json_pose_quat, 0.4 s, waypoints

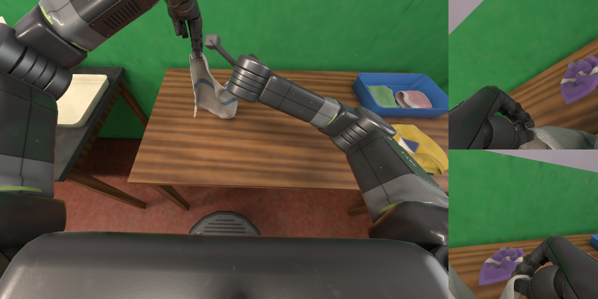R 539 -30 239, 48 30 -82, 78 -59 24, 0, tips 15 38 125, 24 50 126, 6 50 126, -10 43 56, -22 42 51. L 561 92 314, 0 0 -100, -99 -12 0, 0, tips 15 -39 126, 24 -52 126, 7 -51 126, -10 -43 56, -22 -42 51. Base. Camera 81 2 568, 50 1 -87, 2 -100 0
{"right": {"position": [0.539, -0.030, 0.239], "rotation": [0.020, -0.840, -0.454, -0.296], "gripper": 0.000, "thumb": [0.015, 0.038, 0.125], "index": [0.024, 0.050, 0.126], "middle": [0.006, 0.050, 0.126], "ring": [-0.010, 0.043, 0.056], "little": [-0.022, 0.042, 0.051]}, "left": {"position": [0.561, 0.092, 0.314], "rotation": [0.001, -0.749, 0.662, -0.002], "gripper": 0.000, "thumb": [0.015, -0.039, 0.126], "index": [0.024, -0.052, 0.126], "middle": [0.007, -0.051, 0.126], "ring": [-0.010, -0.043, 0.056], "little": [-0.022, -0.042, 0.051]}, "base": [0.000, 0.000, 0.000]}

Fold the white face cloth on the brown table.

{"right": {"position": [0.535, -0.050, 0.254], "rotation": [0.014, -0.807, -0.552, -0.211], "thumb": [0.020, 0.076, 0.106], "index": [0.018, 0.031, 0.117], "middle": [0.004, 0.034, 0.116], "ring": [-0.011, 0.043, 0.056], "little": [-0.021, 0.041, 0.052]}, "left": {"position": [0.547, 0.102, 0.302], "rotation": [0.001, -0.716, 0.698, -0.001], "thumb": [0.020, -0.079, 0.105], "index": [0.019, -0.034, 0.117], "middle": [0.004, -0.034, 0.116], "little": [-0.021, -0.041, 0.051]}}
